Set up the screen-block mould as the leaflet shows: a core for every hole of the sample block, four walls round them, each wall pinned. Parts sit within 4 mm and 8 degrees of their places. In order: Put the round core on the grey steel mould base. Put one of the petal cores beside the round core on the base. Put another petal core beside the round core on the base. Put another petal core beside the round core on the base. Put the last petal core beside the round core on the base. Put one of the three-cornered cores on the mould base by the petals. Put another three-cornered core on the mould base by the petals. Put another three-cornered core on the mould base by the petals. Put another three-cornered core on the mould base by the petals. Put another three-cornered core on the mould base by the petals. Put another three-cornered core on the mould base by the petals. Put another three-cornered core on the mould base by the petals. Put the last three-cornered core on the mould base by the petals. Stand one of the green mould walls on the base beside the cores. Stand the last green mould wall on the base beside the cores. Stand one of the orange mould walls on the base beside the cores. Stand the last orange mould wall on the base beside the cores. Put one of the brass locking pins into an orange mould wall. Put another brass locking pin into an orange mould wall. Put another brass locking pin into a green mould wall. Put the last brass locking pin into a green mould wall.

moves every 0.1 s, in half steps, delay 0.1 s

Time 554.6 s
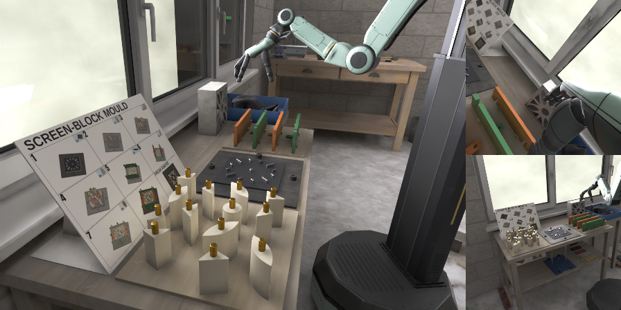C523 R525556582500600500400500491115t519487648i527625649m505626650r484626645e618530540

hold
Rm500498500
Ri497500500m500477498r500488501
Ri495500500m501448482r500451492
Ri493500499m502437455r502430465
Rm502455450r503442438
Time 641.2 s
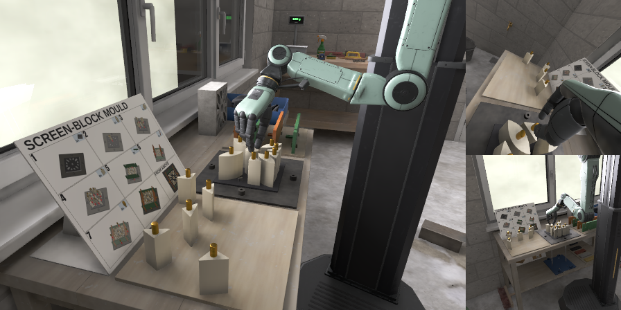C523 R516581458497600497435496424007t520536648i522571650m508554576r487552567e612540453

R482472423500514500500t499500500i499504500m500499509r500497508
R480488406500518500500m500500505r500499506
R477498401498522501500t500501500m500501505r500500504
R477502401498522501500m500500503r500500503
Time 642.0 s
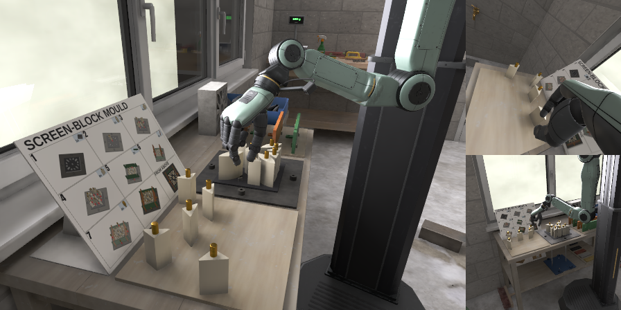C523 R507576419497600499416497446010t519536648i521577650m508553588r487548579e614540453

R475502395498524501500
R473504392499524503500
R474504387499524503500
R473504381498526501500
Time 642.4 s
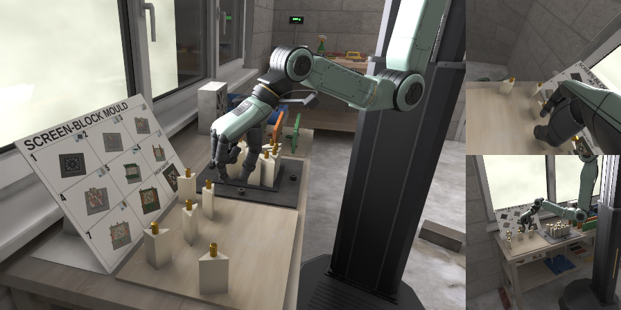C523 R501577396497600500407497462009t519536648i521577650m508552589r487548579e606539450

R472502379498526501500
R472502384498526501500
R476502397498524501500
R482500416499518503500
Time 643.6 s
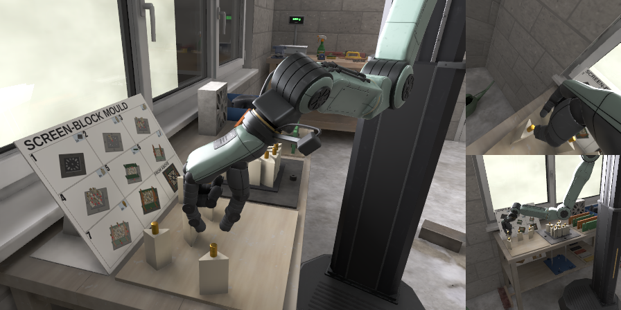C523 R492578357496600500401496490009t520536648i521577650m508552589r487548579e585532425

R501542502497502499500
R501550502t500501500i500499500
R501542502t500504500i500496500
R500524500
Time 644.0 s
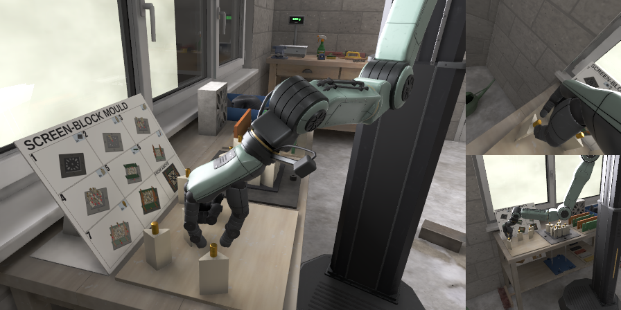C523 R493588358497600499400497491009t520536648i521576650m508552589r487548579e585532425

R502512499t500504500i501495500
Rt500504500i501495500
Ri501495500
Rt500504500i499500500
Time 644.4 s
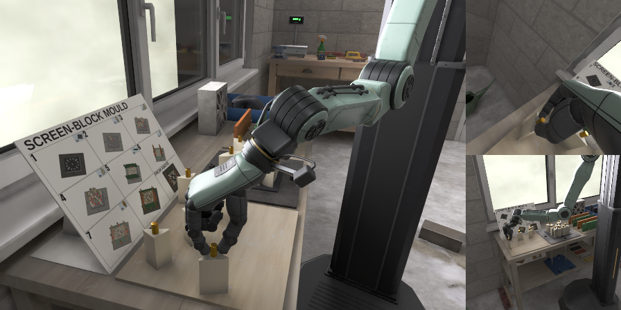C523 R493590357497600499400497491001t520541649i522571650m508552589r487548579e585532426

Rt500505498i500494498m500500499r500500499
Rt501511496i502487495m500500496r500500497
Rt501516494i503481493r500500496
Rt502516495i503483494m500500496
Rm500500496r500500497
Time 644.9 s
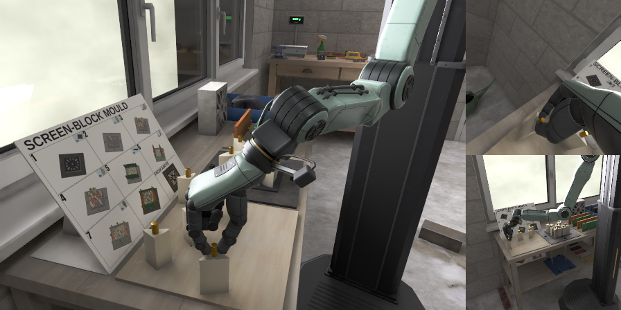C523 R493590357497600499400497491000t520542648i522569650m508553586r487549577e586532426

Rm500500496r500500497
Rm500500496r500500497
Rm500500496r500501497
R500496500
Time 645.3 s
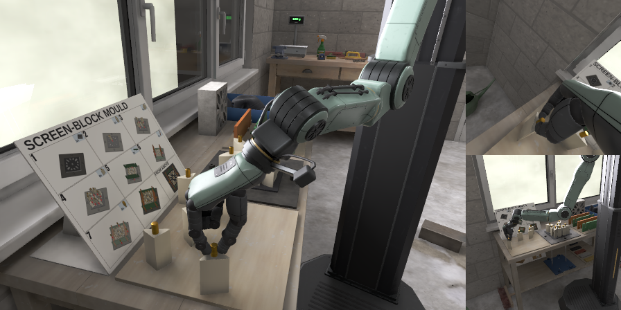C523 R493590357497600499400497491000t520542648i522568650m508553581r487549573e586532426

R500486500m500500497r500501497
R500472500
R500446500m500501498r500501497
R500422500
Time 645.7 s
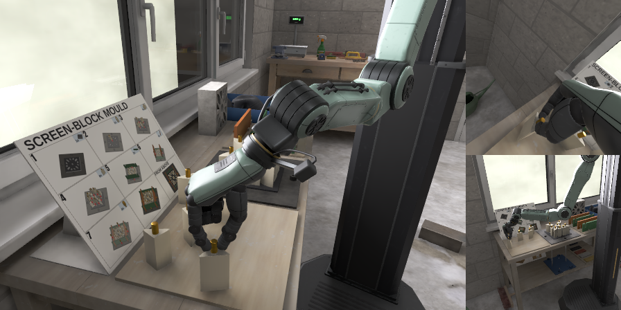C523 R493587357497600499400497491000t520542648i522569650m508553577r487550569e586532426

R500406500
R500402504
R504418524
R509440551502504499500
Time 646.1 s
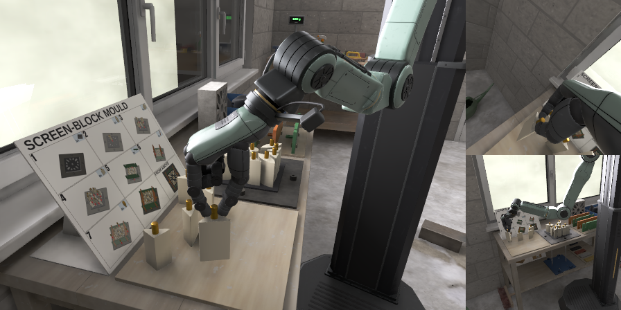C523 R493568358496600499400496491000t520542648i522569650m508554576r487551568e584532425

R515466585502514499500
R517484612500524500500
R522496628500532500500
R524500633502538499500
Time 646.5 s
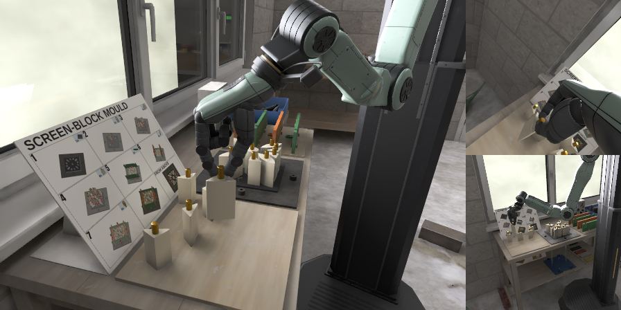C523 R496559375496600499400496501000t520542648i522569650m508554576r487551568e589535432

R524502633502540499500
R523502631502540499500
R523500631504540498500
R522500634504540500500
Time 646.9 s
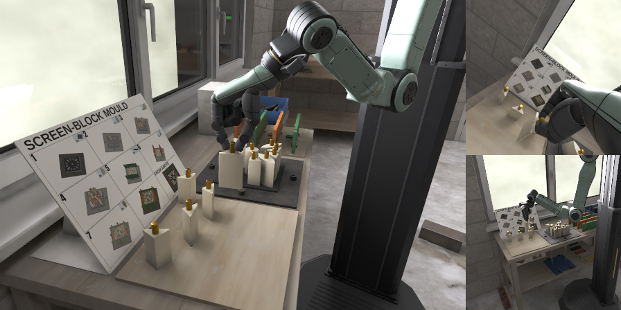C523 R501559404496600500405496529000t520542648i522569650m508554576r487551568e599538443

R522500634504540500500
R524502633502540499500
R523502631502538499500
R524500633504538500500
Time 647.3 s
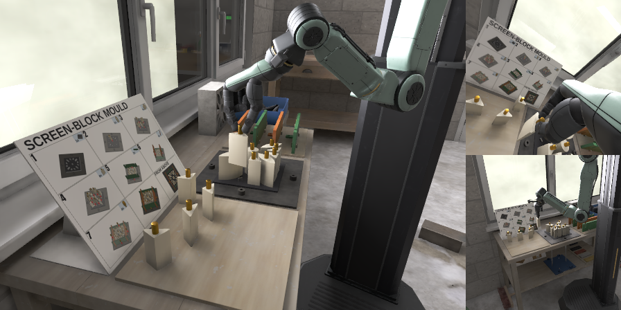C523 R506559433496600501417496556000t520542648i522569650m508554576r487551568e607539450

R522500634504540500500
R522500634504540500500
R522500634504538500500
R523502631504534498500
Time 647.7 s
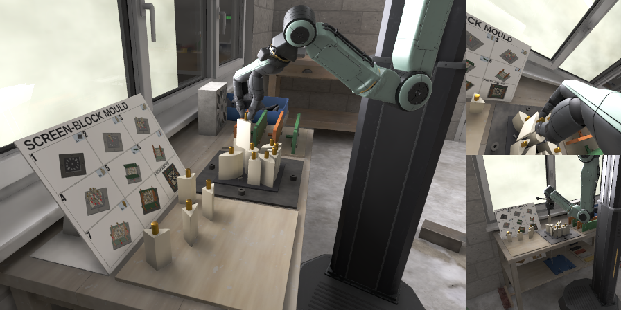C523 R511559462496600503437495577000t520542648i522569650m508554576r487551568e613540453

R521504621502524499500
R519510607503512501500
R516522584
R512532558
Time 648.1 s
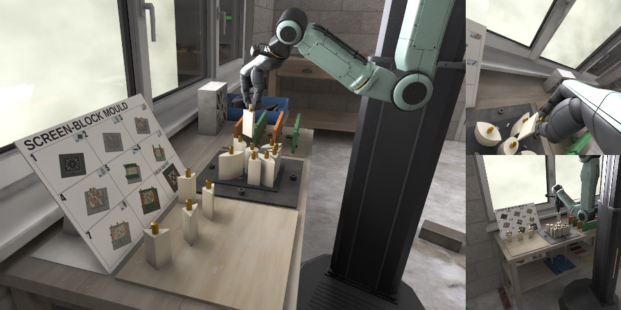C523 R516560488497600503451496587000t520542648i522569650m508554576r487551568e614540453

R507530532
R503524512
hold
R500504500
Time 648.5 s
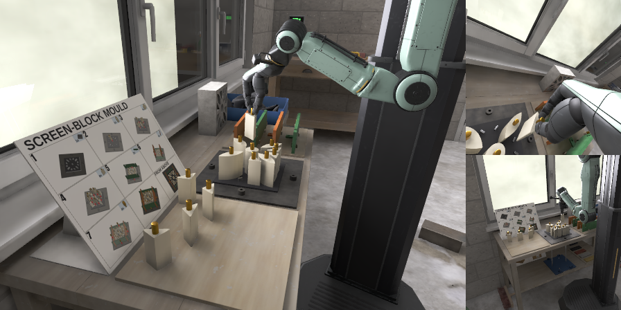C523 R518566496497600504451495587000t520542648i522569650m508554576r487551568e617540452

hold
Rt503516494m500500499r500501500
hold
R500508500500502500500
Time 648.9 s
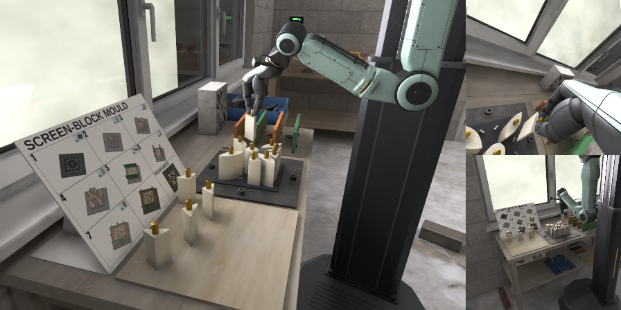C523 R518567496497600505451495587000t520543648i522569650m508554576r487551567e617540452

R500518500
R500536500500504500500
R500550500
R500556500
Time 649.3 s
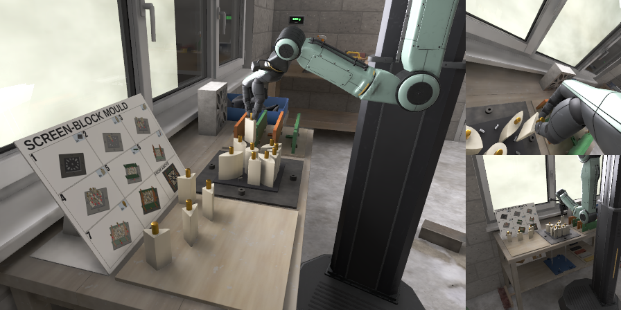C523 R518571496498600505453495588000t520543648i522569650m508554576r487552568e618540452

R502554499
R502542499
R502530499
R500522500
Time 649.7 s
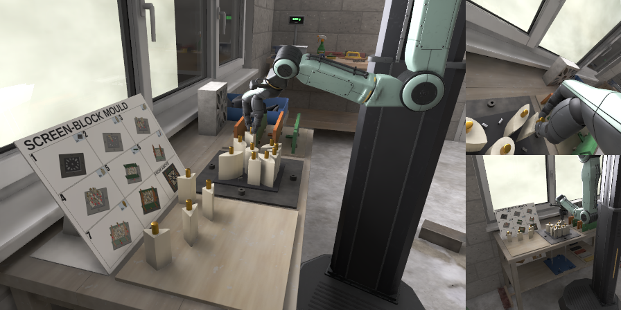C523 R518583496498600505453495588000t520543648i522569650m508554576r487552568e620539451

R499520498
R500518500
R500514500
R500506500
